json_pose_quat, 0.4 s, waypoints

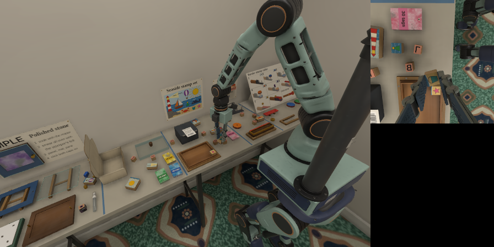R 369 154 905, 0 -1 -100, -96 -27 0, 27. Base. Camera -219 574 1519, 76 -29 -58, -42 -90 -11
{"arm": {"position": [0.369, 0.154, 0.905], "rotation": [0.005, 0.797, -0.604, 0.002], "gripper": 0.027}, "base": [0.000, 0.000, 0.000]}

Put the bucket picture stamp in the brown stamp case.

{"arm": {"position": [0.360, 0.236, 0.886], "rotation": [0.001, 0.715, -0.699, 0.001], "gripper": 0.021}}
